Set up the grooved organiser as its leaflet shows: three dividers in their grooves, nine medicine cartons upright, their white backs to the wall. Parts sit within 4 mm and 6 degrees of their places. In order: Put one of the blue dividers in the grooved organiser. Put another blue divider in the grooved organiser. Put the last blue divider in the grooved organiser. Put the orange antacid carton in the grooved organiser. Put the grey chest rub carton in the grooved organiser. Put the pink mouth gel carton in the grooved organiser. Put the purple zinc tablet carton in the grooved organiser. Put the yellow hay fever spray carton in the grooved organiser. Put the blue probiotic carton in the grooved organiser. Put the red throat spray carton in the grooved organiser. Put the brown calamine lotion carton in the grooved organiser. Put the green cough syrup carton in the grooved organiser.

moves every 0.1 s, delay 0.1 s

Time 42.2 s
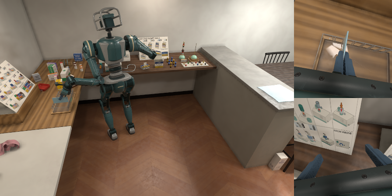C535 R441701804462576552581500559110e517694737 L312723555439579492485499599002e385711615

hold
L500495500
L500491500
L501488500500500501500
L501489501
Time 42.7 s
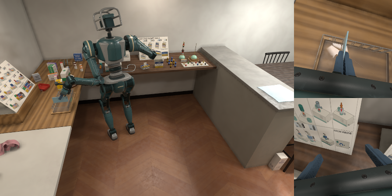C535 R441701804462576552581500559110e517694737 L312721555439579492485499599002e385711614

hold
L500498500
hold
hold
Le495503501
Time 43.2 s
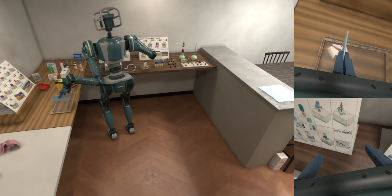C535 R441701804462576552581500559110e517694737 L312718555439578492485499599002e385710613

Le489507503
Le484510504
Le483509504
L500501500
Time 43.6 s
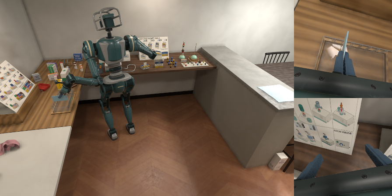C535 R441701804462576552581500559110e517694737 L312718555438578492485499599002e381713614

L500502500e501499500
L501505500
L501508500
L500510500e497504505
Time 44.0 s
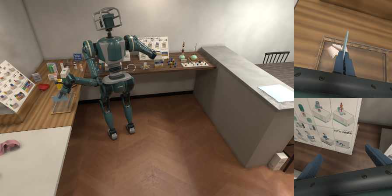C535 R441701804462576552581500559110e517694737 L312719555439579492485499599002e380713615

L500509500e493506505
L500507500e492506505
L500505500e492505504
hold
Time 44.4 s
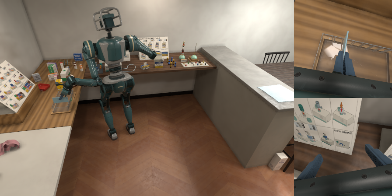C535 R441701804462576552581500559110e517694737 L312723555438578492485499599002e378716617

L500502500
hold
L500500500
L500501500
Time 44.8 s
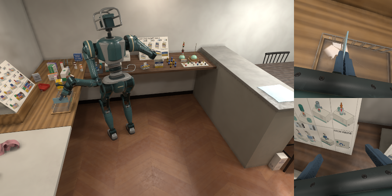C535 R441701804462576552581500559110e517694737 L312724555438578492485499599002e377716618

L500506500
L501513501
L501519501e494507510
L500522500e491508511
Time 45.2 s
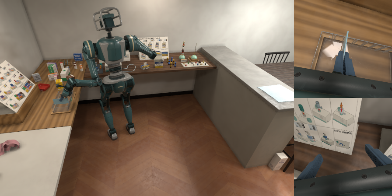C535 R441701804462576552581500559110e517694737 L312728555438578491485499599002e376718620

L500520500
L500515500
L500510500
L500507500
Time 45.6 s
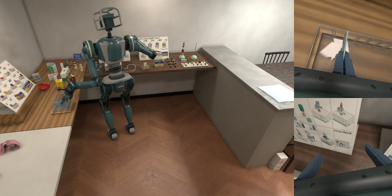C535 R441701804462576552581500559110e517694737 L312735555439578491485499599002e375719623

hold
hold
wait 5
L500502500501500500514
hold
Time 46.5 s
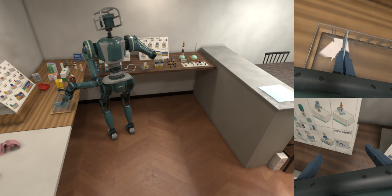C535 R441701804462576552581500559110e517694737 L312736555438578491485499599002e375720623

L499500500500500500500
L500499500
L500498500
L500495500
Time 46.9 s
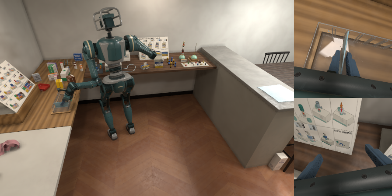C535 R441701804462576552581500559110e517694737 L312736555439578492485498599016e375720623

L500488500
L500480500
L496471504500501500500
L490464510500502500500e507489484
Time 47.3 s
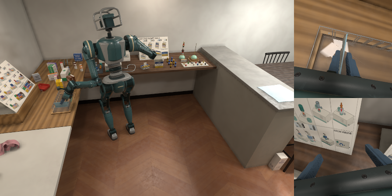C535 R441701804462576552581500559110e517694737 L312730555439579492485498599016e376718620

L480463519500504500500e515484480
L472467528500506500500e516482479
L467474535500507500500e503489484
L464480539500508500500e489497490
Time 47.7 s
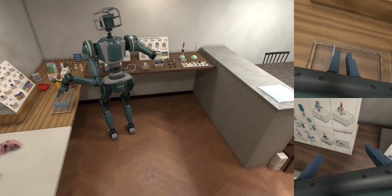C535 R441701804462576552581500559110e517694737 L305717562439579495490499599016e380713614

L463485541500508500500e481502494
L463489541500508501500e478503496
L464492543501508501500e476504497
L465493544500509500500e475504497
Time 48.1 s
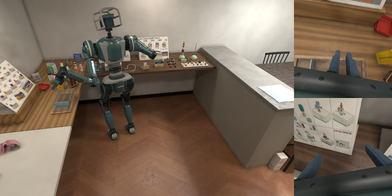C535 R441701804462576552581500559110e517694737 L290710580438579501501499600016e374712611

L466495545500509500500e474503498
L467497545500509500500e474503500
L468498546500509500500e473503501
L469499547500510500500e472503501
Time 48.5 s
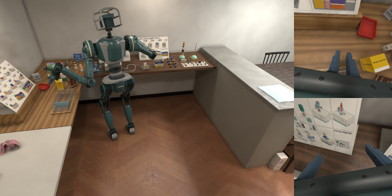C535 R441701804462576552581500559110e517694737 L275708599439579509514499599016e363714610

L470499549500510500500e472502502
L471499549500510501500e472501504
L472499550501510501500e471500505
L474500550501510500500e470499505
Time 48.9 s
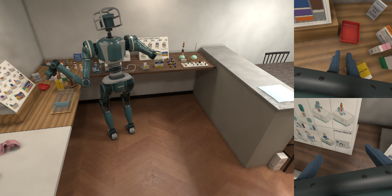C535 R441701804462576552581500559110e517694737 L263707619441579517528500596016e351715611

L475500551500510500500e470498506
L476500552500510500500e469497508
L478499553500510500500e469497509
L480499553500510501500
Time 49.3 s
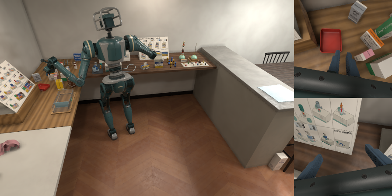C535 R441701804462576552581500559110e517694737 L252708641444579526541499591016e338714614

L482499554500511501500
L484500554500511500500
L485500555501510500500
L486499555501510500500e471493517
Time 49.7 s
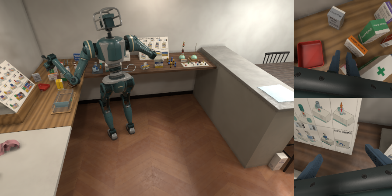C535 R441701804462576552581500559110e517694737 L245708664449579533555500584016e325711618

L488499556501510500500e471492520
L490499556500510500500e472491520
L492500556500510500500e473490521
L493500557501510500500e474489523
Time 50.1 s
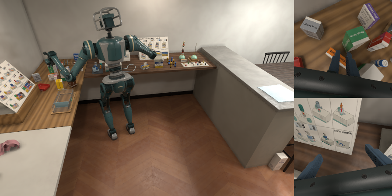C535 R441701804462576552581500559110e517694737 L240707690455579541567500574016e310706628

L495500557501510500500e476489525
L497500558501510501500e478490529
L499500558501510501500e481491532
L501501558501510500500e484492536
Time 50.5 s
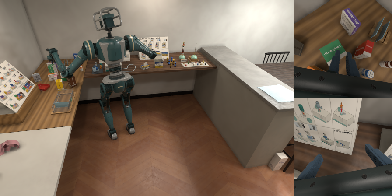C535 R441701804462576552581500559110e517694737 L238708711460579546576500565016e302703636

L502502557501510500500e487494539
L504504557501509500500e491496541
L506505557500509500500e495496543
L507507557500509500500
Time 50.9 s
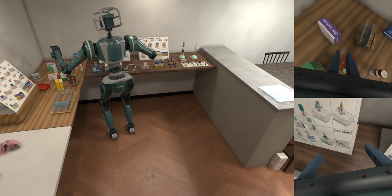C535 R441701804462576552581500559110e517694738 L239709734466579551584500554016e296700652

L509509558501509500500
L510512557501508500500
L511516553501507500500
L511522547501507500500
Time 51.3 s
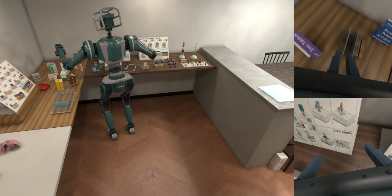C535 R441701804462576552581500559110e517694737 L242713758473579554590501544016e296697670

L509524535501506500500
L506522521501504500500
L503515509
L502507502500501500500
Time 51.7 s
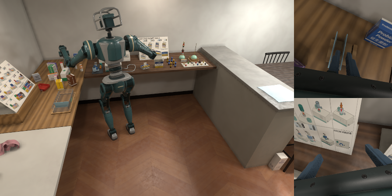C535 R441701804462576552581500559110e517694737 L245721772477579557593501537016e299696681

L501502501
hold
hold
L500504502e504503504
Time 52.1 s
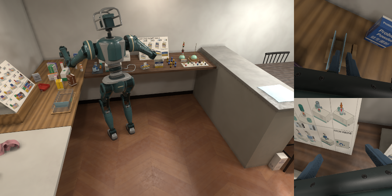C535 R441701804462576552581500559110e517694737 L246723773477579557593501536016e299696681

L500510504
L499517508
L497521509
L497520509
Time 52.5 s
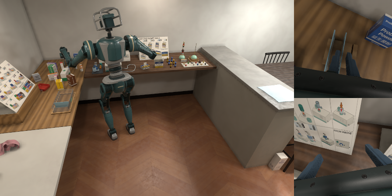C535 R441701804462576552581500559110e517694737 L245727775478579557593501536016e301697683

L497516507501500500500
L498510505
L500507503
hold
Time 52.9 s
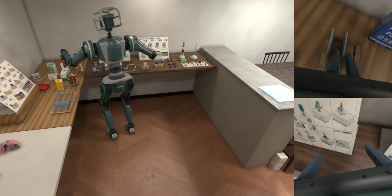C535 R441701804462576552581500559110e517694737 L244734778478579558593500536016e302696686

hold
hold
L499500499500500500484
hold
hold
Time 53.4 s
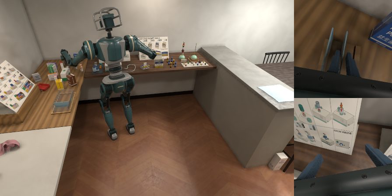C535 R441701804462576552581500559110e517694737 L244735778478579558593500536016e302696687

hold
hold
hold
hold
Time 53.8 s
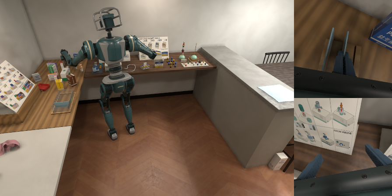C535 R441701804462576552581500559110e517694737 L244735778478579558593500536002e302696687

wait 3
L500496500
L500492500
L500482500
L500473500
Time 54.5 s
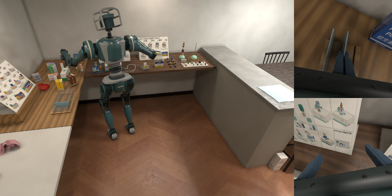C535 R441701804462576552581500559110e517694737 L244733778478579558593500536002e302696687

L500462500500498500500
L498454497500495499500
L493452487500493500500e492491497
L488455475500493500500e490493490
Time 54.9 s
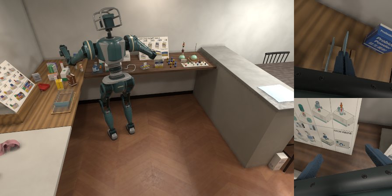C535 R441701804462576552581500559110e517694737 L244719778476579557592500539002e299692686

L483467461499493500500e488497479
L480476452500493499500e488499471
L479485448500492499500
L480489446500492500500
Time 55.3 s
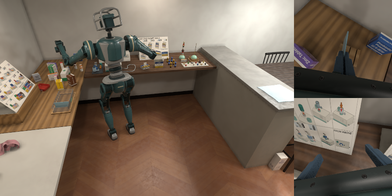C535 R441701804462576552581500559110e517694737 L237704763470579554587500548002e295691678

L482494444499492500500
L483496443500491500500
L485498443500491500500e500506461
L488499443500491500500e503506462
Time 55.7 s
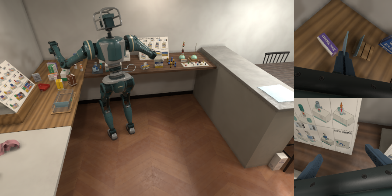C535 R441701804462576552581500559110e517694737 L229700737463579549580500560002e292693657

L491500442499491500500e506506462
L493500442499491500500
L495501441500490500500
L497501441500490500500
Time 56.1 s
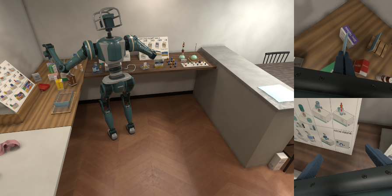C535 R441701804462576552581500559110e517694737 L225700715457579545572500569002e294695645

L501501441500490499500e517511472
L503501441499490499500e519513477
L506502441499490499500e521514479
L509502441500489500500e523514480
